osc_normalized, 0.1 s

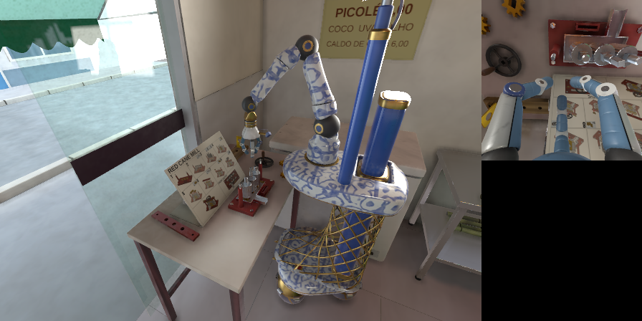R 388 99 192, -1 0 -100, 47 88 0, 31, tips 0 -24 146, 21 12 147, -20 12 146. Base. Camera -50 1011 772, 41 -74 -53, -89 -46 -4

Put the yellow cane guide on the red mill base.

[0.081, -0.112, -0.010, 0.004, -0.006, 0.038, 0.55, 0.000, 0.000, 0.000, 0.000, 0.000, 0.000, 0.000, 0.000, 0.000, 0.000, 0.000, 0.000]
